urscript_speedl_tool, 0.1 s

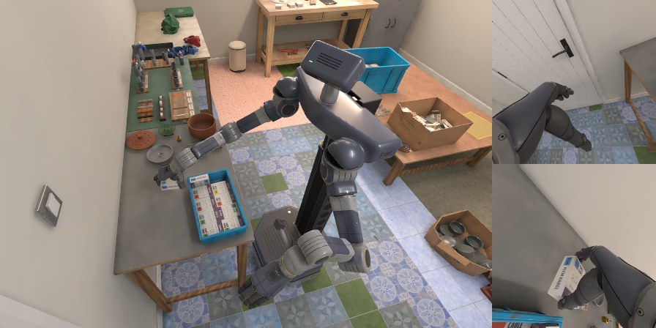R -348 960 748, -1 95 31, -99 2 -11, 89, tips 15 -4 125, 24 100 125, 6 99 126, -10 41 57, -22 41 51. L 47 805 247, -15 98 11, 85 7 53, 96, tips 15 12 123, 21 -106 124, 4 -106 125, -13 -107 122, -28 -104 102. Base. Camera 1070, 1 74 67, 100 -1 0

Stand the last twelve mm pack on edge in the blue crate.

speedl(in_tool([0.004, -0.070, -0.071, 0.05, 0.68, -0.11]), a=5) # right
rq_move(59) # right
set_thumb([0.000, 0.000, 0.000]) # right
set_index([0.000, 0.000, 0.000]) # right
set_middle([0.000, 0.000, 0.000]) # right
set_ring([0.000, 0.000, 0.000]) # right
set_little([0.000, 0.000, 0.000]) # right
speedl(in_tool([0.000, 0.000, 0.000, 0.00, 0.00, 0.00]), a=5) # left
rq_move(0) # left
set_thumb([0.000, 0.000, 0.000]) # left
set_index([0.000, 0.000, 0.000]) # left
set_middle([0.000, 0.000, 0.000]) # left
set_ring([0.000, 0.000, 0.000]) # left
set_little([0.000, 0.000, 0.000]) # left
set_base([0.000, 0.000, 0.00])
